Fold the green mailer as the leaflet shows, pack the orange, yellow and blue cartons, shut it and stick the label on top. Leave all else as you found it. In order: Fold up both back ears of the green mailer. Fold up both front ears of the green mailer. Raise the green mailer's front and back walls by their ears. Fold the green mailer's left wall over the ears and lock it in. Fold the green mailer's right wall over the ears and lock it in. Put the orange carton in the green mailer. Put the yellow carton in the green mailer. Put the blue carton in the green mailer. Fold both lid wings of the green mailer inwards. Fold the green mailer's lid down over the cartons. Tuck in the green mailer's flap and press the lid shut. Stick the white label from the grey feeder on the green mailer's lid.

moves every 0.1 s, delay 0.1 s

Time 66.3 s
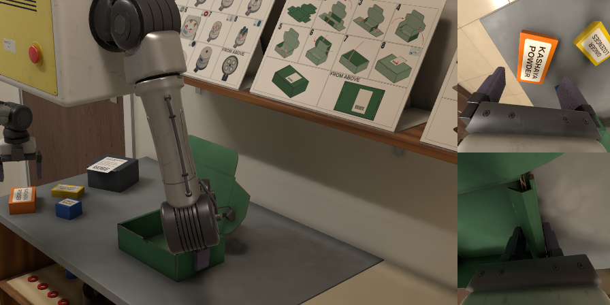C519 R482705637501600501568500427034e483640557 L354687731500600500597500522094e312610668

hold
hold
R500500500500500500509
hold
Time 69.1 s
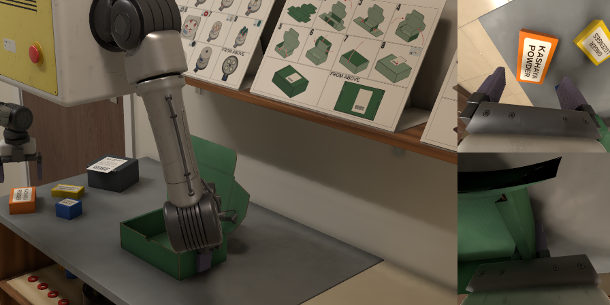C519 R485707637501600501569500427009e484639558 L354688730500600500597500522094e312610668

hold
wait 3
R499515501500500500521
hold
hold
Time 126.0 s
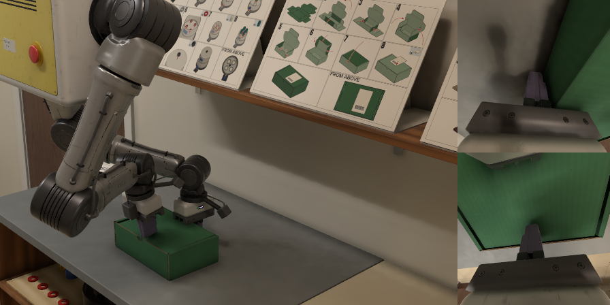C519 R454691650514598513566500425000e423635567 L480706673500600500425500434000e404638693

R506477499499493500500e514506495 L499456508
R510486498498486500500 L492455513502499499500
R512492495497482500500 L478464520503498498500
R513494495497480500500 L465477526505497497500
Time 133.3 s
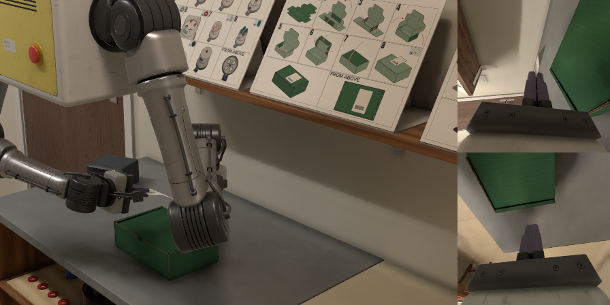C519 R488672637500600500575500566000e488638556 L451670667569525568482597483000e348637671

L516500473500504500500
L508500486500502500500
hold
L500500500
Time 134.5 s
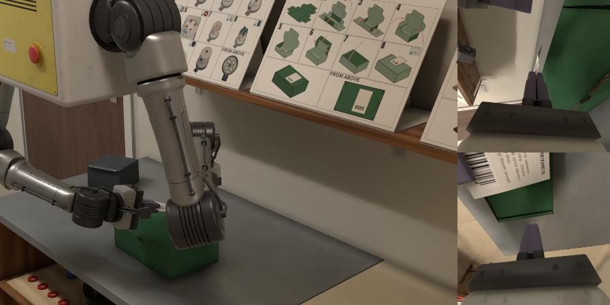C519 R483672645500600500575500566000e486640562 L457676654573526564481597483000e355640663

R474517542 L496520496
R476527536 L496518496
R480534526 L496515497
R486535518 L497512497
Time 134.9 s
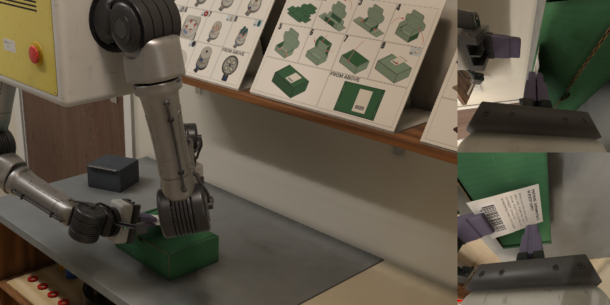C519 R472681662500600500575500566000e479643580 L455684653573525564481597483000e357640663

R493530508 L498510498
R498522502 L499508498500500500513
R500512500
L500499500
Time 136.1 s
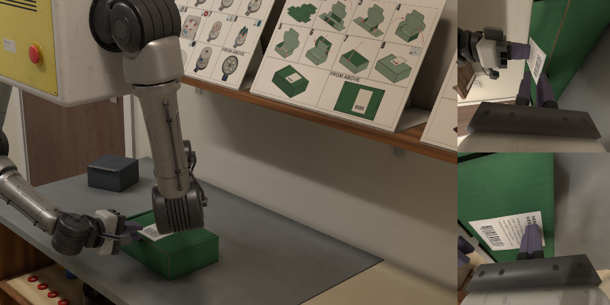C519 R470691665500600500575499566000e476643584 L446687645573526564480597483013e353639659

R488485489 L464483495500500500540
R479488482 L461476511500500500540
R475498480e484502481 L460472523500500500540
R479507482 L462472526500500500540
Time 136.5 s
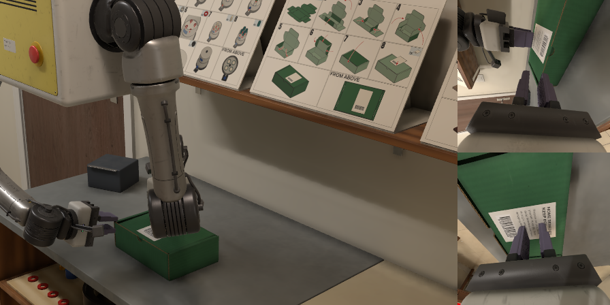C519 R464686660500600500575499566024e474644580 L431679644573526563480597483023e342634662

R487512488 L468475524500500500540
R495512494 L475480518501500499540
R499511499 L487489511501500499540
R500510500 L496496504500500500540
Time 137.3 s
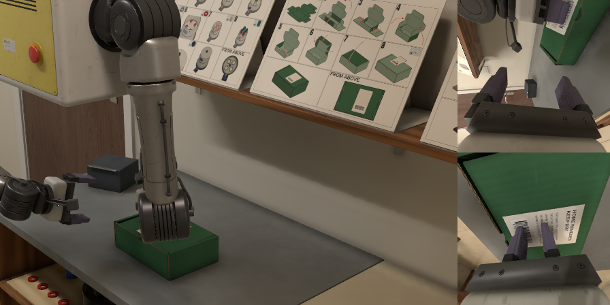C519 R459692656501600501575499566027e470644575 L418669653573526564480597483092e327625673

hold
R501486499
R504469497499500501540
R516462488499500501540
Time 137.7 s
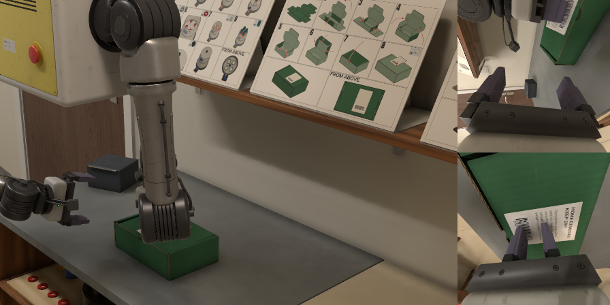C519 R459688656501600501575499566028e470644575 L418669653573526564480597483093e327625673

R529466477500500500540
R538471469500500500540
R539476468500500500540
R536480472499500500540
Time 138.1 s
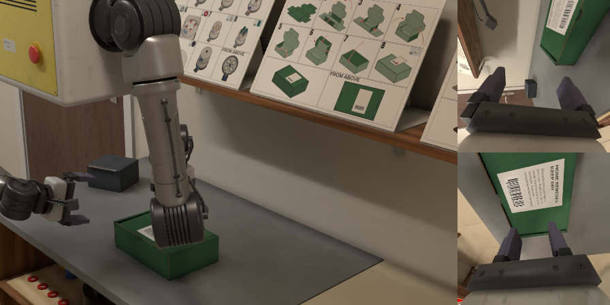C519 R471674646500600500575500566054e477643568 L418669653573526564480597483093e327625673

R529484477499500500536 L500500501
R517491487
R506497495
hold
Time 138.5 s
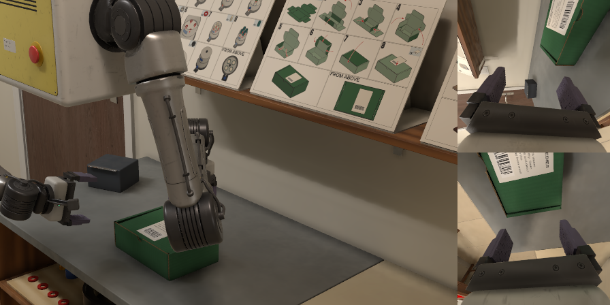C519 R481669638500600500575500566090e485640559 L418669653573526564481597483093e327625673

hold
hold
hold
hold
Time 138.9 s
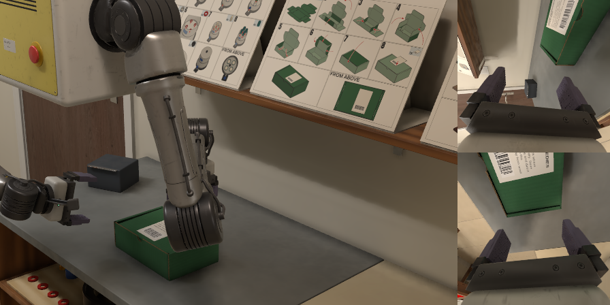C519 R481669638500600500575500566094e485640559 L418669653573526564480597483093e327625673

hold
hold
hold
hold
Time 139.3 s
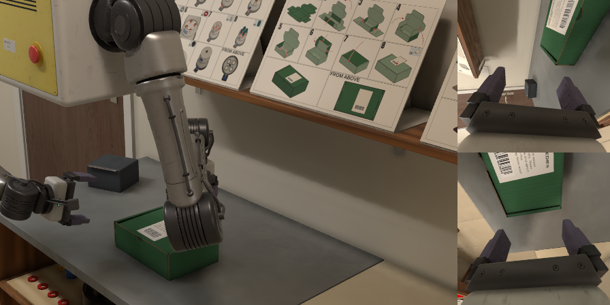C519 R481669639500600500575500566094e485640559 L418669653573526564480597483093e327625673

hold
hold
hold
hold
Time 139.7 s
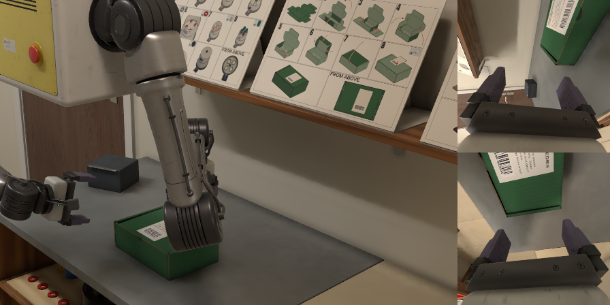C519 R481669639500600500575500566094e485640559 L418669653573526564480597483093e327625673

done
